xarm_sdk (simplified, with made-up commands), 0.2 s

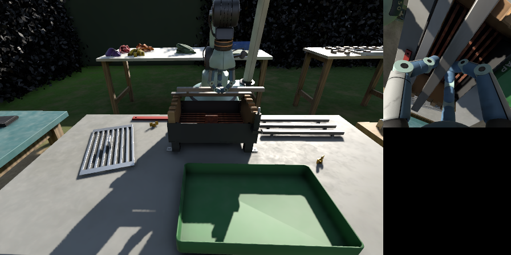R 298 -55 203, -13 2 -99, 98 -14 -13, 12, tips 0 -21 145, 6 8 141, -5 8 141. Base. Camera 996 -228 451, -86 8 -50, 10 99 -2
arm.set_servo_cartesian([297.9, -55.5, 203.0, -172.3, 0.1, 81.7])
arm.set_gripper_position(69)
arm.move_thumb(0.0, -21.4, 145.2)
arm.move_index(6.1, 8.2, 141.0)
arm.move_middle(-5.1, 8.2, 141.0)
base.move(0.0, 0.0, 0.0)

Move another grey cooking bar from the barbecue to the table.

arm.set_servo_cartesian([312.2, -10.6, 219.1, -171.8, 0.1, 81.7])
arm.set_gripper_position(0)
arm.move_thumb(0.0, 4.0, 131.3)
arm.move_index(-11.2, -6.9, 126.2)
arm.move_middle(12.0, -6.9, 126.2)
